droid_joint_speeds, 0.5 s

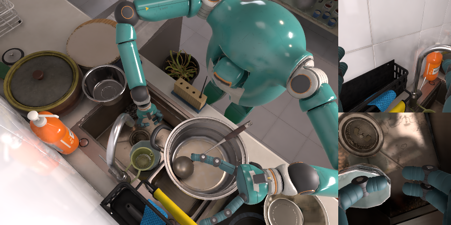R joints 99 50 -111 98 100 -40 -103, 451 -109 156, -3 25 -97, -96 27 10, 18, tips 0 -18 129, 12 17 131, -12 17 130. L joints 47 78 -1 112 -96 35 -84, 577 260 650, 82 -57 -7, -57 -82 -3, 126, tips 0 75 145, 12 -74 147, -12 -74 147. Torso joints 459. Base. Camera 701 257 1228, -30 -30 -91, -76 64 4

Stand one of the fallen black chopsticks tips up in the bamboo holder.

[-0.02, -0.20, -0.04, -0.02, -0.18, 0.07, -0.16, 0.86, 0.000, 0.000, 0.000, 0.000, 0.000, 0.000, 0.000, 0.000, 0.000, 0.00, 0.01, 0.01, 0.00, 0.00, 0.00, 0.00, 0.00, 0.000, 0.000, 0.000, 0.000, 0.000, 0.000, 0.000, 0.000, 0.000, -0.002, 0.000, 0.000, 0.000]
